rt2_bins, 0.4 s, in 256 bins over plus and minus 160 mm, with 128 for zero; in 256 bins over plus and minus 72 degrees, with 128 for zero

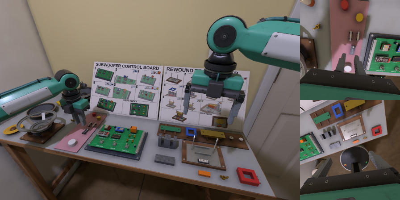R 502 8 246, 0 0 -100, 0 -100 0, 110. L 481 527 72, 0 0 -100, 8 -100 0, 25. Base. Camera 138 37 481, 80 33 -50, 38 -92 0

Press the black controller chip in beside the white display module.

0 128 128 128 128 128 128 0 131 122 114 128 128 128 197 128 128 128
